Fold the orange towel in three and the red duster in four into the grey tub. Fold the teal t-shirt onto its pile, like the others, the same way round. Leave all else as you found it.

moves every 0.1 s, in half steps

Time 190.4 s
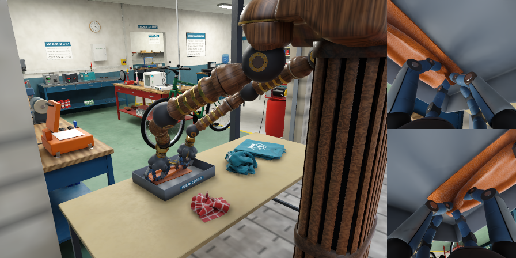C517 R477690649476594524434466567002t500493677i548500679m498514680r452500679e577562614 L437691609476594524559534427001t500507678i548500679m499486681r453500679e470566505

hold
Rt500508493m502478485
Rt500490500m502507501
hold
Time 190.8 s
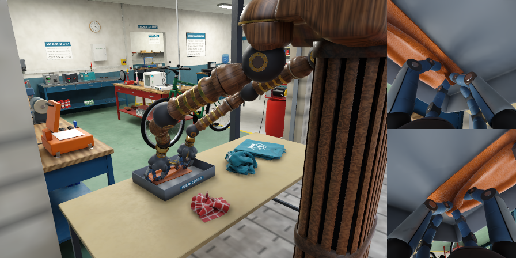C517 R477690649477594524434466567005t500490677i548500679m498514680r452500679e577562614 L437691609476594524559534427001t500507678i548500679m499486681r453500679e470566505

Rt500490499m502507500
Rt500490499m501502499
Rt500490498
Rt500486501
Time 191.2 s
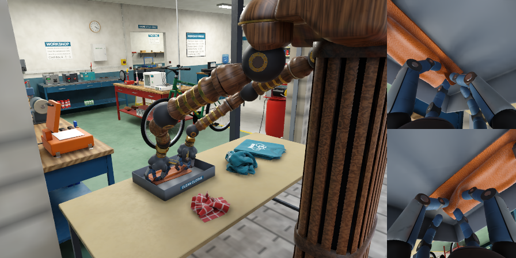C517 R477690649477594524434466567024t500476676i548500679m500520679r452500679e577562614 L437691609476594524559534427001t500507678i548500679m499486681r453500679e470566505

Rt500483502
Rt500481503
Rt500486502
hold
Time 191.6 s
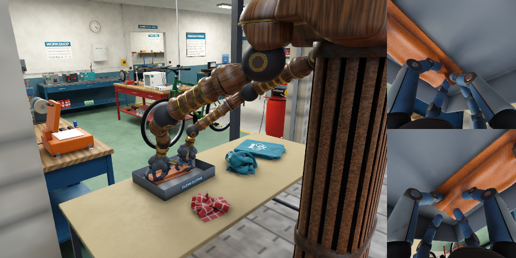C517 R477690649477594524434466567045t500455678i548500679m500520679r452500679e577562614 L437691609476594524559534427001t500507678i548500679m499486681r453500679e470566505

hold
hold
Lt500491492m501524484
Lt500510500m501493501
hold
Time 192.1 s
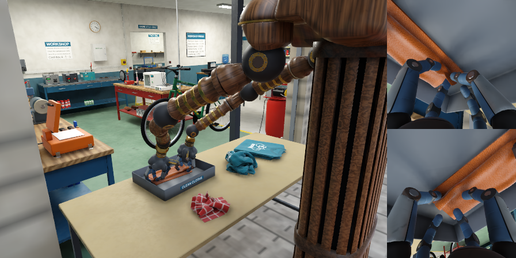C517 R477690649477594524434466567047t500453679i548500679m500520679r452500679e577562614 L437691609476594524559534427006t500511677i548500679m499485680r453500679e470566505

Lt500511500m501493501
Lt500511500m501494500
Lt500511499m501498499
Lt500512499m500500498
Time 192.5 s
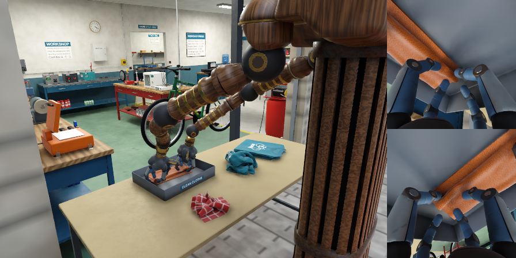C517 R477690649477594524434466567047t500453679i548500679m500520679r452500679e577562614 L437691609476594524559534427027t500525677i548500679m500479681r453500679e470566505

Lt500514501
Lt500517502
Lt500516502
Lt500510501
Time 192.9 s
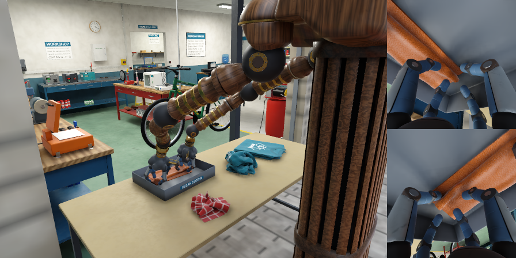C517 R477690649477594524434466567047t500453679i548500679m500520679r452500679e577562614 L437691609476594524559534427045t500545679i548500679m500480679r453500679e470566505

hold
R503496496 L503494496
R507484492 L507482492
R514470484 L511468486
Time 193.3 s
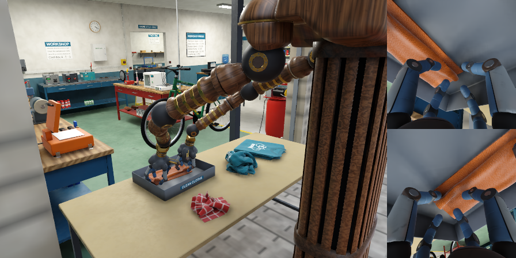C517 R478688648477594524434466567048t500453679i548500679m500520679r452500679e578561615 L438688608476594524559534427047t500547679i548500679m500480679r453500679e469565504

R522456476e519468531 L516452479e469472482
R526450472e524460535 L523444475
R531448472496502497500e522462531 L524442472496498497500
R532450471494502496500e520466528 L525446470495498494500
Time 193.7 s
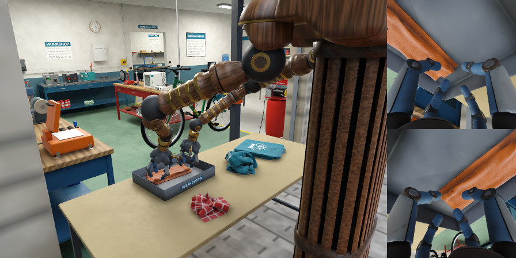C517 R484678642477595524434467568048t500453679i548500679m500520679r452500679e585552624 L442677602477594523560533427047t500547679i548500679m500480679r453500679e460558496

R533450473493502495500 L522448467495500494500
R536452473495502494500 L519452462495500494500
R540452476495502494500 L519452457495498494500
R542454477493502495500 L520452455495498494500
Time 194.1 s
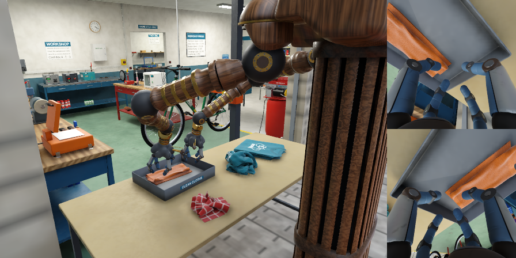C517 R492668637481596520434472570048t500453679i548500679m500520679r452500679e592543631 L446666594480596520562528427047t500547679i548500679m500480679r453500679e453551488

R546454480493502495500e526468521 L520454450495498494500e478472469
R550458480493502495500e526466521 L518456446495498494500e479470466
R551458482495502494500 L517460443494498492500e481474461
R552460483495504494500 L516464441494500492500e482478460
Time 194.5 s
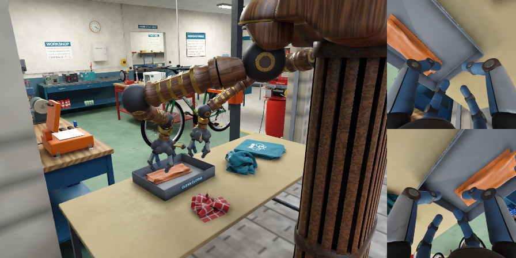C517 R503658633485597517435477572048t500453679i548500679m500520679r452500679e600535637 L450657582485597516564523426047t500547679i548500679m500480679r453500679e448544478

R553464485493504495500 L514468442495500494500e485480461
R547468486494502496500 L512472447496498495500e488484466
R538476490496502495500 L512480456496498495500e492488475
R529484495 L509486469
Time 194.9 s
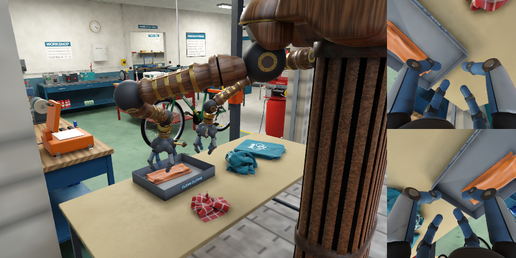C517 R512652630488598514435482574048t500453679i548500679m500520679r452500679e608529640 L452652571487598514565519426047t500547679i548500679m500480679r453500679e444540468

R515490495 L505492484
L501498493
hold
hold
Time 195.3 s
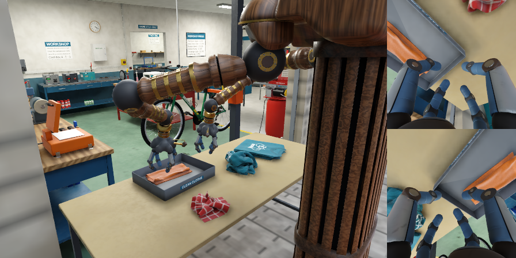C517 R513652630488598513435482574048t500453679i548500679m500520679r452500679e609528641 L452652570488598513565518426047t500547679i548500679m500480679r453500679e444539466

hold
hold
Rt500509504m500495500
hold
Rt500510503
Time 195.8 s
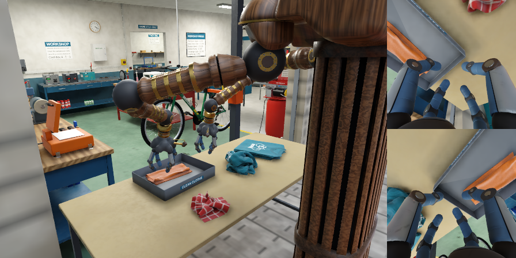C517 R513652630488598513435482574036t500460683i548500679m500516680r452500679e609528641 L452652570488598513565518426047t500547679i548500679m500480679r453500679e444539466

Rt500512501
Rt500514499
Rt500516497
Rt500516496
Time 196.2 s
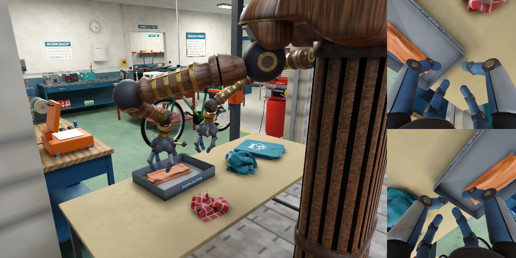C517 R513652630488598513435482574018t500477681i548500679m500515679r452500679e609528641 L452652570488598513565518426047t500547679i548500679m500480679r453500679e444539466

hold
hold
hold
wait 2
R502500499
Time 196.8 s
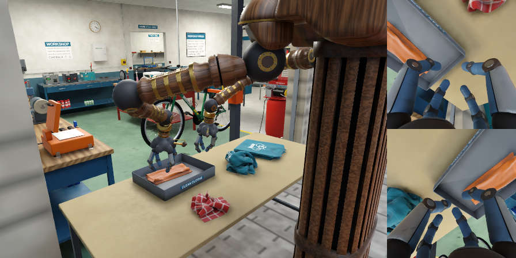C517 R513652630488598513435482574010t500486679i548500679m500515679r452500679e609528641 L452652570488598513565518426047t500547679i548500679m500480679r453500679e444539466

hold
hold
R502498499
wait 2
Lt500491504m500505500
hold
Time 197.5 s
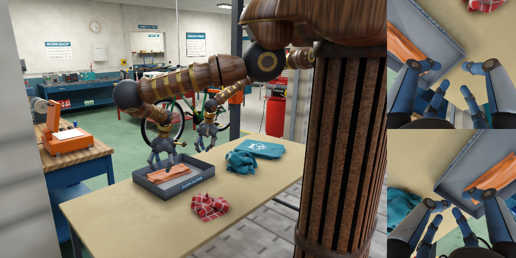C517 R513652630488598513435482574010t500486679i548500679m500515679r452500679e609528641 L452652570488598513565518426045t500546680i548500679m500481679r453500679e444539466

Lt500490503
Lt500488501
Lt500486499
Lt500484498
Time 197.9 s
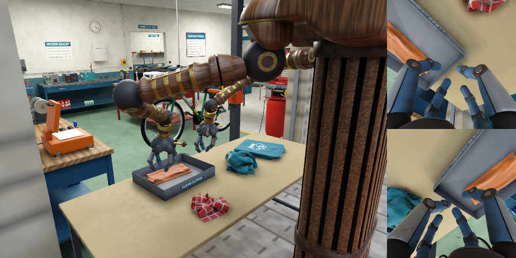C517 R513652630488598513435482574010t500486679i548500679m500515679r452500679e609528641 L452652570488598513565518426026t500530683i548500679m500485679r453500679e444539466

Lt500485496
hold
hold
R485500505 L496500520
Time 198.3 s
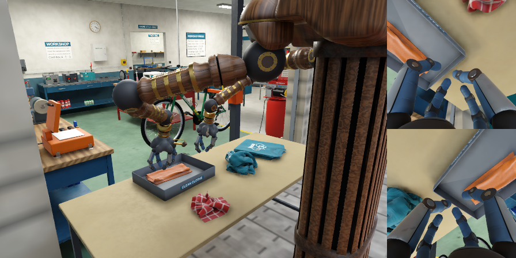C517 R513652630488598513435482574010t500486679i548500679m500515679r452500679e609528641 L452652570488598513565518426011t500516679i548500679m500485679r453500679e444539466

R469504513503498501500 L490504543501500502500
R454510520504498503500 L482510562504498503500
R445516525504498505500e455522482 L478516573504498505500e521518565
R445520525505498506500e455524480 L477522571504498505500e525522568
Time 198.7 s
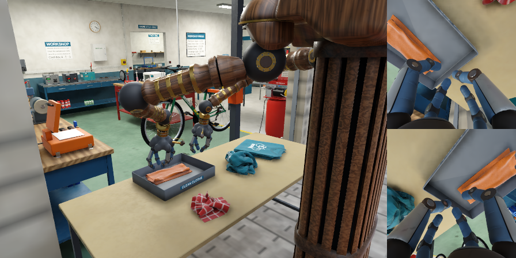C517 R503654635487598515435480573010t500486679i548500679m500515679r452500679e602532638 L448654583486598515565520427011t500515679i548500679m500485679r453500679e447542477

R448524521505496506500e455530477 L480524568507498505500e526524563
R453528518505496506500e459534476 L481526561507498505500e528528562
R456530519507498505500 L482530558507498505500e532530556
R462534519507498505500 L481536552507498505500e534534555
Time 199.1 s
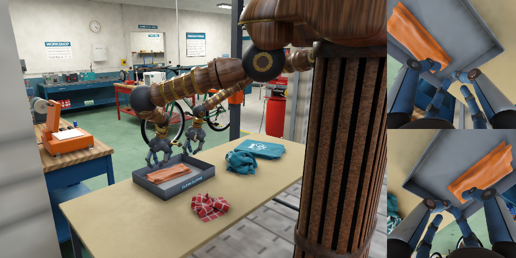C517 R492661640483597518434475571010t500486679i548500679m500515679r452500679e593538633 L443661597483597518566525429011t500515679i548500679m500485679r453500679e453547490

R465538519505498506500 L481540547507498505500
R470542521505498506500 L482542540505498506500
R474542519505498506500 L482542536505498506500
R479544517505498506500 L484544530507498505500
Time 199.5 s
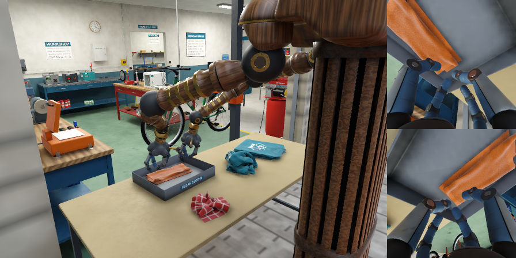C517 R484670645479596521434471569010t500486679i548500679m500515679r452500679e587546628 L439671607480596521566529431011t500515679i548500679m500485679r453500679e460555499

R482546518504498505500e467542465 L482546522504498505500
R486548513504498503500 L484548517
R490548512 L488550512504500503500
R495542507 L493542508
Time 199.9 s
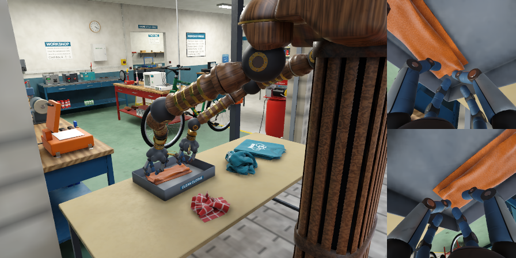C517 R480682648478595522433468568010t500486679i548500679m500515679r452500679e582555621 L435682612478595522566531432011t500515679i548500679m500485679r453500679e469562507

R497530504 L497528504
R502514499 L500514500
R504500498
hold
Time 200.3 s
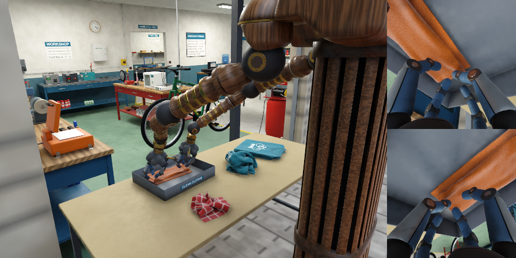C517 R480686649477595523433468567010t500486679i548500679m500515679r452500679e581559619 L434686613478595523566532432011t500515679i548500679m500485679r453500679e472565509

hold
hold
hold
L504496498
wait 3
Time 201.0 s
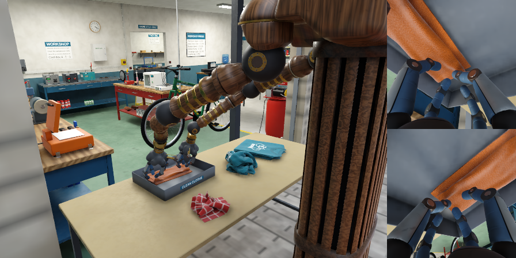C517 R480686649477595523434468567010t500486679i548500679m500515679r452500679e581559619 L434686613477595523566532432011t500515679i548500679m500485679r453500679e472565509

R505500496 L505498493
R507504492 L509502491e507500510
R510506488 L510506488
R512508488 L510506488
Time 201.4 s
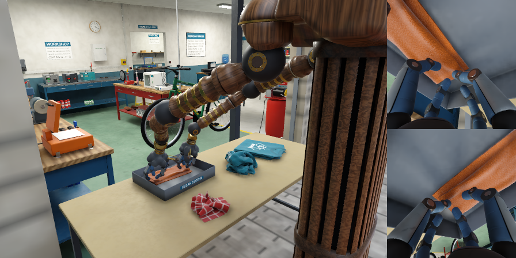C517 R481687648477595523434468567010t500486679i548500679m500515679r452500679e581559619 L435687612477595523566532432011t500515679i548500679m500485679r453500679e472565508

R514510487 L511508486
R514510487502500499500 L511508486
R512508488e491504491 L511508486
R508506489 L510506488
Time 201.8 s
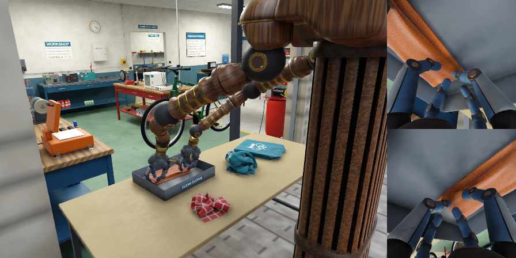C517 R483690646478595524434467567010t500486679i548500679m500515679r452500679e582560619 L437690609477595523566532432011t500515679i548500679m500485679r453500679e471566506

R506502490 L509504491
R507502492 L507502492
R505500496
hold
R503498496
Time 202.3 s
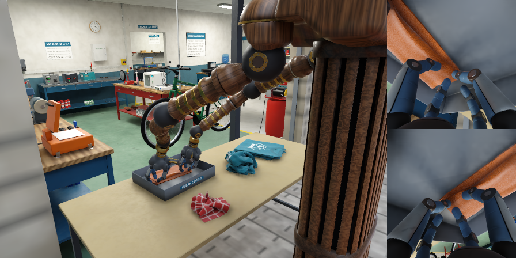C517 R484691645478595523433468567010t500486679i548500679m500515679r452500679e582560619 L438691609477595523566532432011t500515679i548500679m500485679r453500679e470567505

hold
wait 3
R502498499 L502500499
R502500499
L503498496
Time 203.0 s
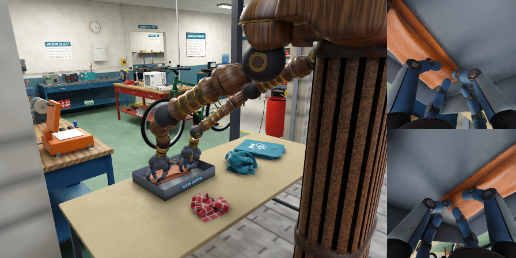C517 R484691645478595523433468567009t500486679i548500679m500515679r452500679e582560619 L438691609478595523566532432011t500515679i548500679m500485679r453500679e471567506

hold
R502498499t500499500 L503498496
R502500499 L502500499
hold
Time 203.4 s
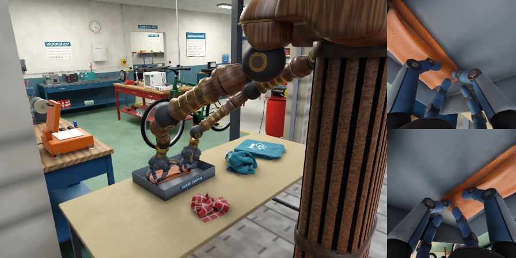C517 R484692645478595523433468567010t500486679i548500679m500515679r452500679e582560619 L438691609478595523566532432011t500515679i548500679m500485679r453500679e471567506

hold
L503498496
hold
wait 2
R503480496 L503478496
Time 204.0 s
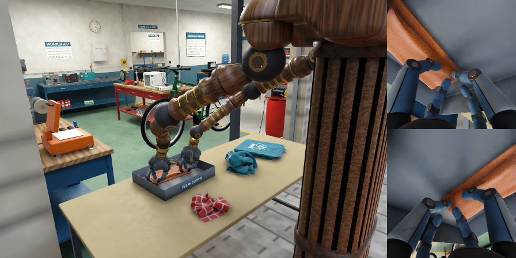C517 R484691645478595523433468567010t500486679i548500679m500515679r452500679e582560619 L438691609478595523566532432010t500515679i548500679m500485679r453500679e471567506

R503458496 L505456496
R505440493 L506438495
R511432490e511458528 L507432492e471464487
R514434487496502495500e507456523 L509434487496500495500e474462493
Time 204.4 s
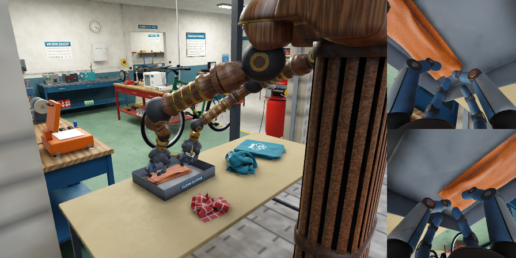C517 R485678644478595524434468567010t500485679i548500679m500515679r452500679e586552625 L439678607477595523566532432010t500515679i548500679m500485679r453500679e464560501

R517440485489504492500e503466516 L513440480491502491500e480468496
R522444482488502490500e508470516 L515446472488502490500e483472493
R531446478488502490500e513470518 L517446467488502490500e481472489
R541450471488502490500e520472519 L522448458488502490500e480474481
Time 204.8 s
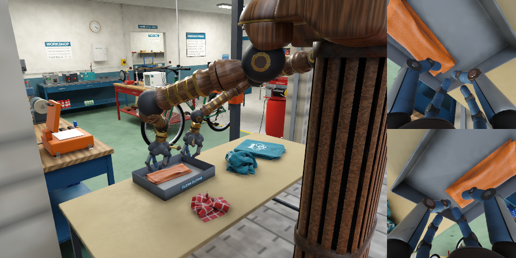C517 R491667639485597516433478571010t500485679i548500679m500515679r452500679e590543630 L442666601484597516567522429010t500515679i548500679m500485679r453500679e458552496

R547450468488502490500e523472520 L525450452488502490500e479474475
R555454462488502490500e527472518 L528454444490502489500e476476469
R562460458488504490500e531476518 L531460436490502489500e477478467
R569464455488504490500e538478519 L534464428488502490500
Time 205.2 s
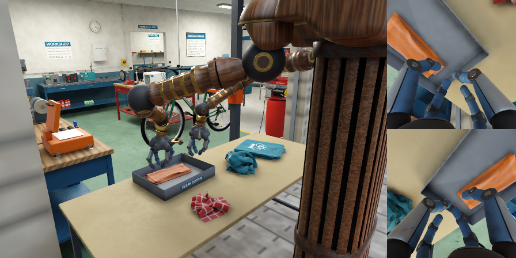C517 R503657631491599509434487574010t500485679i548500679m500515679r452500679e598535636 L449657588491599509567513427010t500515679i548500679m500485679r453500679e451545487

R572470451488502490500e537482517 L535468425488502488500
R573476453490502489500e534486515 L535476425488502490500
R569484455490502489500e535490512 L535484430491502491500
R558488463492502493500e524492508 L527488442492502493500
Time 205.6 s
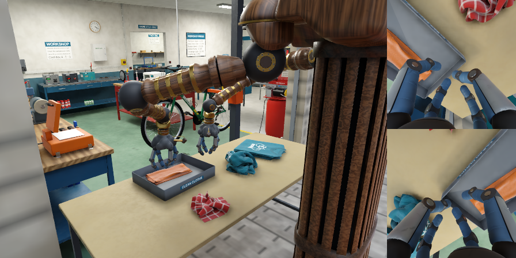C517 R519652621497600503434496575010t500485679i548500679m500515679r452500679e608530640 L456652572497600503566504425010t500515679i548500679m500485679r453500679e446541475

R542494473493502495500 L521494456493502495500
R522498485 L513498476496500495500
R506500495
hold
